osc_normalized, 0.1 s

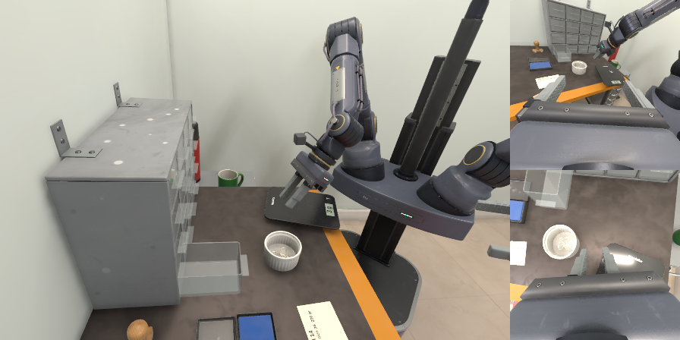R 541 -201 856, 46 -30 -84, -54 -84 0, 28. L 488 183 966, 19 -96 -21, -97 -22 13, 110. Camera 1051 51 1256, -70 -51 -50, -62 78 8

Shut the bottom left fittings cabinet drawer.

[0.130, 0.047, -0.011, -0.005, 0.000, -0.045, 0.49, 0.000, 0.000, 0.000, 0.000, 0.000, 0.000, -1.00]
